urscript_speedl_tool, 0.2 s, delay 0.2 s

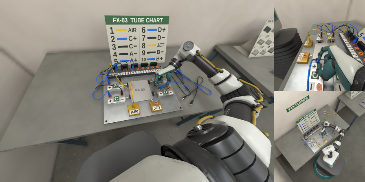R 169 426 304, -4 74 -67, -100 -2 4, 1, tips 16 34 106, 24 57 107, 6 45 63, -10 43 56, -22 42 51. Base. Head -27 48. Camera 487, 6 84 55, 100 -7 0

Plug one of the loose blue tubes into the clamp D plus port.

speedl(in_tool([0.014, -0.002, -0.010, 0.00, 0.00, 0.00]), a=5)
rq_move(255)
set_thumb([-0.005, -0.020, 0.010])
set_index([-0.010, 0.020, 0.010])
set_middle([0.000, 0.000, 0.000])
set_ring([0.000, 0.000, 0.000])
set_little([0.000, 0.000, 0.000])
set_base([0.000, 0.000, 0.00])
set_head([0.00, 0.00])
